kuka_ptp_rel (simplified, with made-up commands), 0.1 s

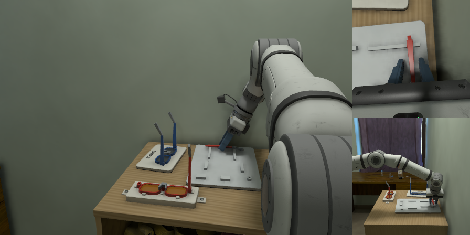R joints 41 72 43 30 67 78, 685 -416 927, 31 34 -89, 75 -67 0, 30. Torso joints 597. Base. Camera -61 241 1310, 82 -51 -27, -53 -85 0

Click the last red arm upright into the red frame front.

PTP_REL {A1 0.00, A2 0.04, A3 -0.07, A4 -0.01, A5 0.03, A6 0.02}
GRIP(0.0)
